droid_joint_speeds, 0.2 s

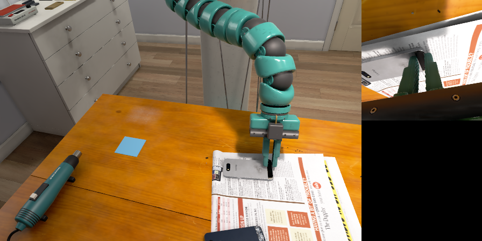R joints -15 22 -18 6 -29 -25 42, 698 261 773, 40 6 -92, -14 99 0, 11. Torso joints 625. Camera 1166 227 1316, -69 -29 -66, -31 95 -10

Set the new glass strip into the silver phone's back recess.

[-0.02, 0.01, 0.02, -0.02, 0.03, 0.01, 0.02, 0.92, 0.000]
